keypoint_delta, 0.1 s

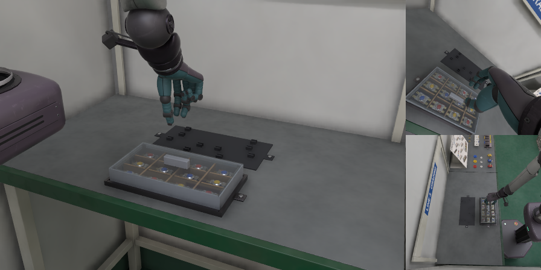R -57 332 791, 0 100 0, 39 0 92, 30, tips 15 24 124, 24 69 125, 6 69 125, -10 40 66, -21 39 59. Camera 501, 0 43 90, 100 0 0

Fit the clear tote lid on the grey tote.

done
